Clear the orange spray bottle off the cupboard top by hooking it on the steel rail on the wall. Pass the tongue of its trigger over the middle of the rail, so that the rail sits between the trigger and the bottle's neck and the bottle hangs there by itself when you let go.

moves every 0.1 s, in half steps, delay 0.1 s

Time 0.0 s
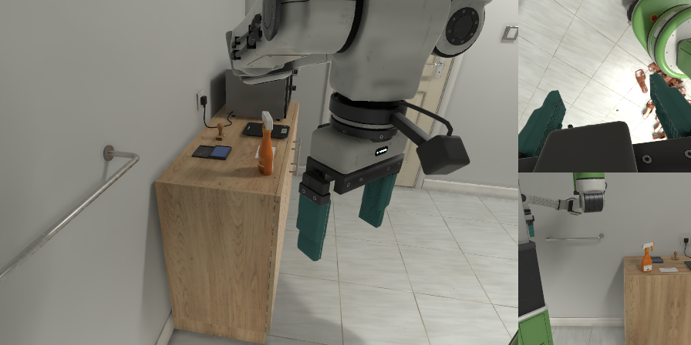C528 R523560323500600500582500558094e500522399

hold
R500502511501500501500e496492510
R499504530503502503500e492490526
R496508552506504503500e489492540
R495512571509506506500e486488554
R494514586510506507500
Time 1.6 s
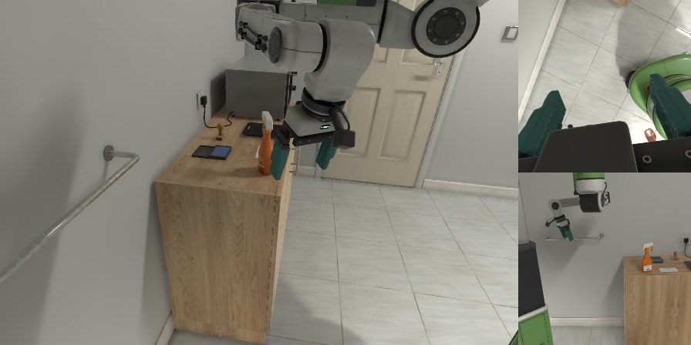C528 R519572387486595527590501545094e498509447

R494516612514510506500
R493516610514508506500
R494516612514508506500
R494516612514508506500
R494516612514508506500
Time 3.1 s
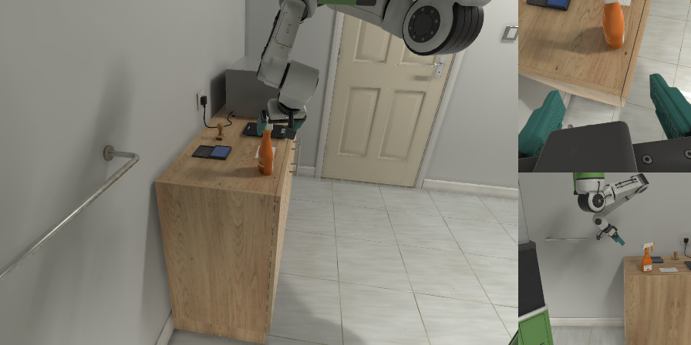C528 R514586476484574565597500523094e536489499

R495512582511506503500
R498510571511506503500
R498508557509504503500
R499504544506502503500e523502514
R499502527503502500500e523512514
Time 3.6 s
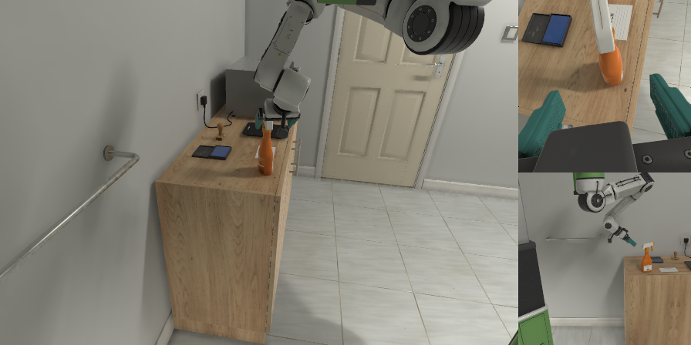C528 R513589496486568572598500519094e544488504

Re510510507
hold
R500498500
hold
R500500503501500501470
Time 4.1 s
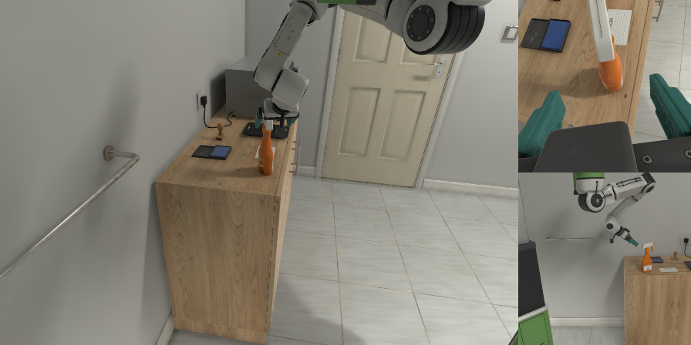C528 R512589498487567573598500518094e547489506

R499506516
R498516534
R495522551
R494524561
R494524567e536512518
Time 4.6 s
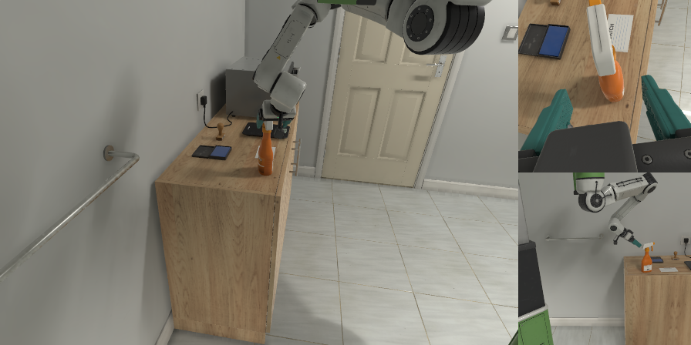C528 R512592506487567573598500518072e550490507

R491520567500498500500e551524525
R492514559e543520519
R493508550
R493504535
R496502524
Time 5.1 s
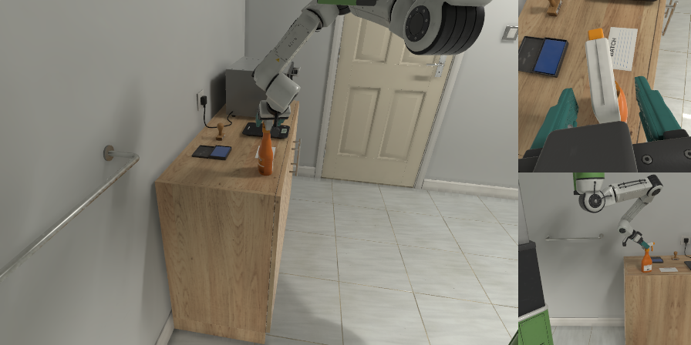C528 R509597522486567573598500519064e559494512

R497500511
hold
R500500500
hold
R500500500500500500460
R500498500500500500460
R500498500500500500460
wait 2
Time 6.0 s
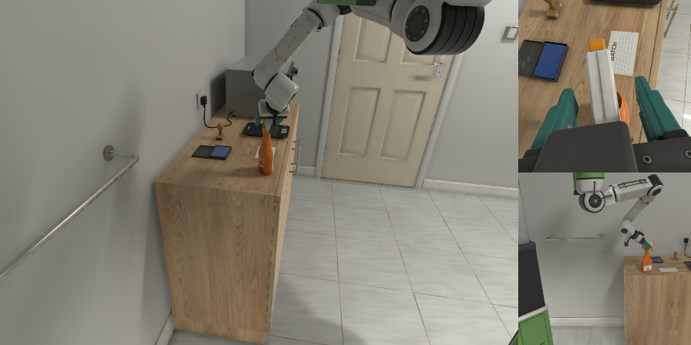C528 R509597524486567573598500519064e560494512

R501500499500500500460
R501500499500500500460
R500500500500500500463
hold
hold
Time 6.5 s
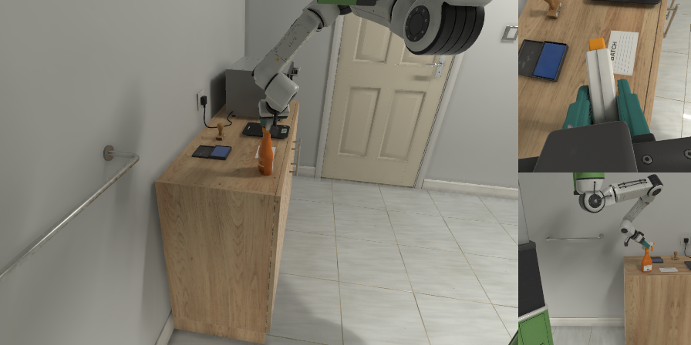C528 R509597524486567573598500519028e560494512

hold
R499488499
R500468497
R494448486501496501500
R486436466501492501500e516470498
R471446441500486500500e503488497
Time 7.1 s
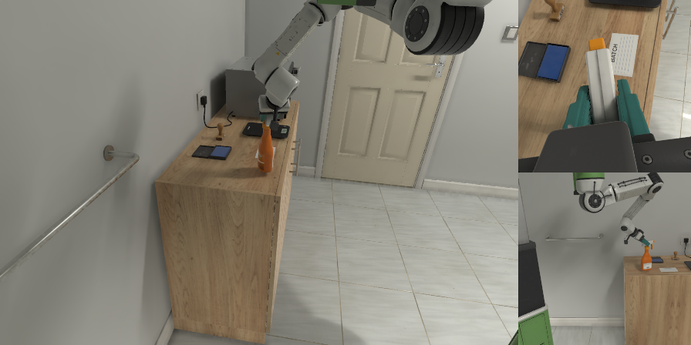C528 R509592523485567573598500520028e561489511

R461466417500480500500e473500490
R452484400501476501500e445506482
R451490393501474501500
R452492394500474500500
R452492394500476500500
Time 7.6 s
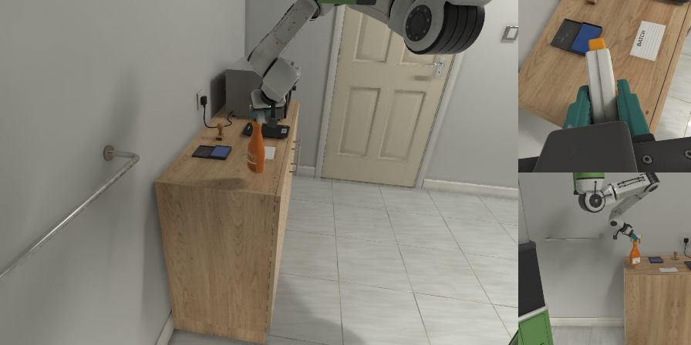C528 R498584501472567569593500537028e553488508

R451492393500476500500
R451492393500474500500
R448492396500474500500
R448494396501474501500
R445494396500474503500e430504440
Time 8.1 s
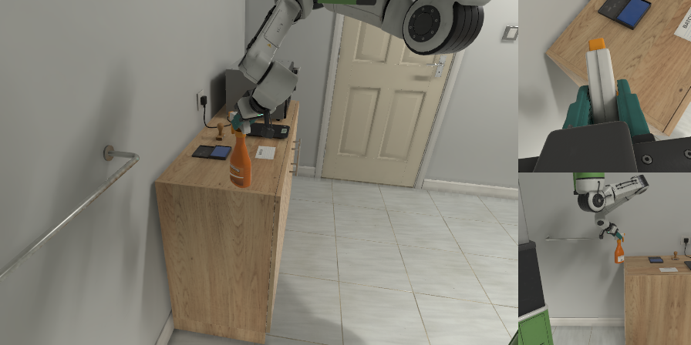C528 R485582473457567561582500558028e534491498

R445494396499474501500e434500436
R444494397500476500500
R445496396500476500500
R445496396500474500500
R444494397500474500500
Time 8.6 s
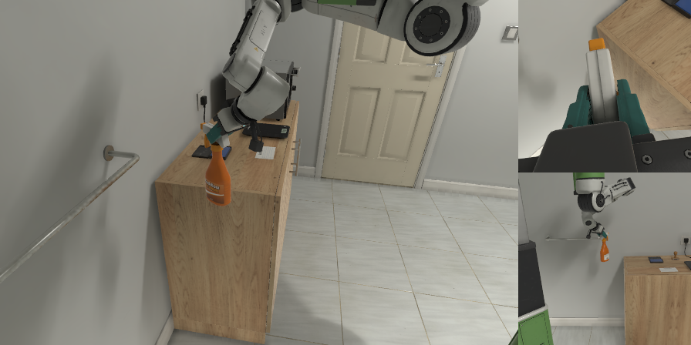C528 R470582446444567550567500575028e517493482

R442494399501476501500
R442496399500476503500
R444496397499474501500
R442494399500474500500
R441494397500474500500
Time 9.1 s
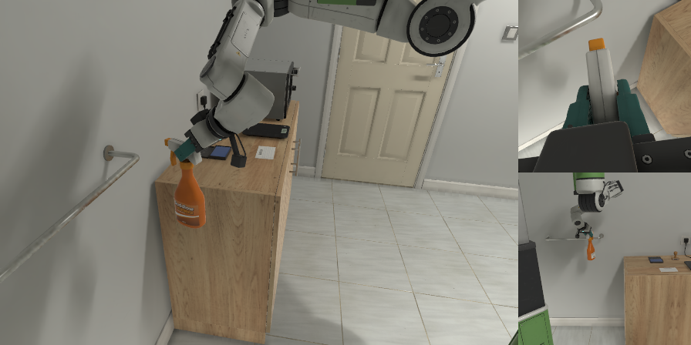C528 R455582419434567536548500588028e506496465

R442496399500476500500
R445496404499476501500
R448496410500478503500e483524452
R454496421501480501500e487544468
R461496434500484500500
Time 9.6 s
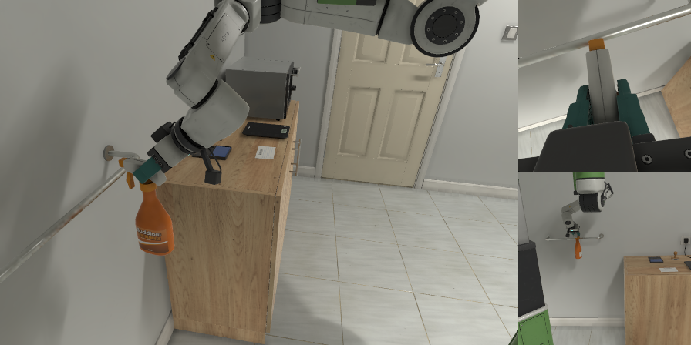C528 R440582393428566521528500596028e500500450

R470496451499486501500
R477494461499490501500
R487496473501494501500e499544501
R501496499500500500500
R499494499
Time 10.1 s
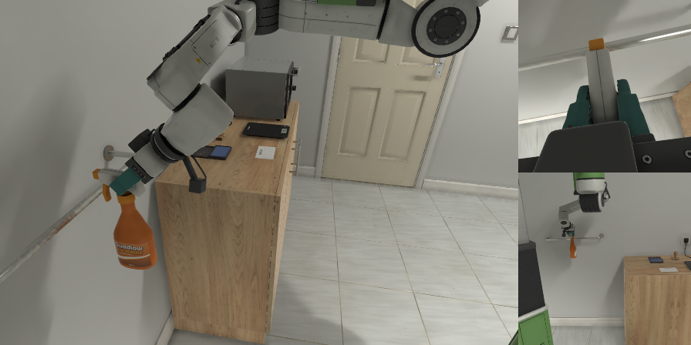C528 R434582384427566514520500598028e498504446

hold
hold
hold
Re500506503
Re500526514
hold
